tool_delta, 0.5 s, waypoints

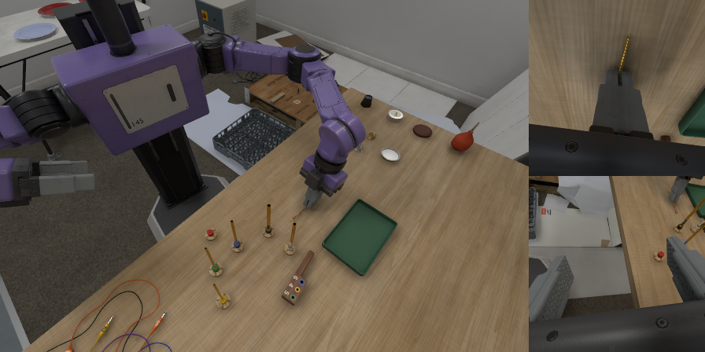R -347 379 297, 76 47 44, 63 -41 -65, 94. L 119 557 346, -19 97 -18, 68 0 -74, 2. Camera 572, 0 79 61, 100 0 0

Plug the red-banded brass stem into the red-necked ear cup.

R500500500500500500500 L490498483498502504498
